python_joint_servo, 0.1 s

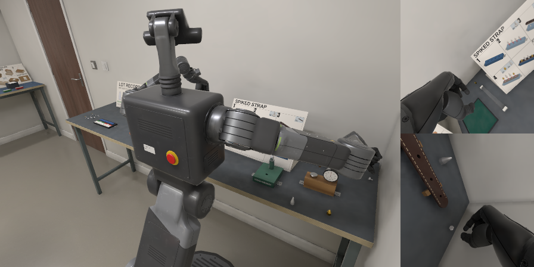R joints 57 55 -72 61 30 -42 17, 585 -575 56, 3 -60 -80, 100 5 -1, 0, tips 15 37 125, 16 56 125, 6 44 75, -10 40 66, -21 39 59. L joints 65 54 -42 112 65 -88 30, 481 249 302, 0 0 -100, -97 26 0, 12, tips 15 -28 124, 15 -66 125, 6 -44 74, -10 -40 66, -21 -39 59. Torso joints 390. Base. Camera -489 -477 699, 70 55 -45, 59 -81 -7
right.servo_j([0.999, 0.956, -1.255, 1.059, 0.524, -0.727, 0.299])
right.gripper.move(0.000)
right.move_thumb(0.015, 0.037, 0.125)
right.move_index(0.016, 0.056, 0.125)
right.move_middle(0.006, 0.044, 0.075)
right.move_ring(-0.010, 0.040, 0.066)
right.move_little(-0.021, 0.039, 0.059)
left.servo_j([1.127, 0.949, -0.735, 1.960, 1.132, -1.540, 0.530])
left.gripper.move(0.012)
left.move_thumb(0.015, -0.028, 0.124)
left.move_index(0.015, -0.066, 0.125)
left.move_middle(0.006, -0.044, 0.074)
left.move_ring(-0.010, -0.040, 0.066)
left.move_little(-0.021, -0.039, 0.059)
torso.move(0.390)
base.move(0.000, 0.000, 0.000)

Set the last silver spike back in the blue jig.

right.servo_j([0.985, 0.933, -1.275, 1.017, 0.502, -0.686, 0.333])
right.move_middle(0.006, 0.043, 0.075)
right.move_little(-0.021, 0.040, 0.059)
left.servo_j([1.124, 0.951, -0.735, 1.961, 1.131, -1.537, 0.530])
left.move_thumb(0.014, -0.028, 0.124)
left.move_index(0.015, -0.065, 0.125)
left.move_middle(0.006, -0.044, 0.075)
left.move_little(-0.021, -0.040, 0.059)
torso.move(0.392)
